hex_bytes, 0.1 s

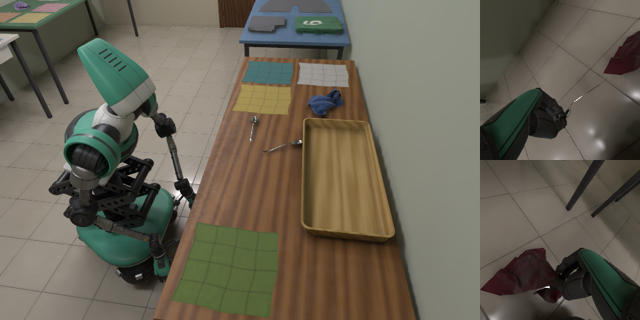R -396 1470 843, 2 95 32, 22 31 -93, 0, tips 17 45 121, 22 57 125, 5 52 124, -12 50 122, -27 87 110. L -311 1440 1196, -27 95 17, -92 -31 26, 0, tips 16 -43 123, 20 -56 126, 4 -54 125, -12 -58 122, -28 -52 109. Base. Camera 1680, -2 66 75, 100 3 0

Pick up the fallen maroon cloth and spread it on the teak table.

8117D577E800800800FFF8008008008008008008008008008008008008008008007F482B779800800800FFF800800800800800800800800800800800800800800800800800800
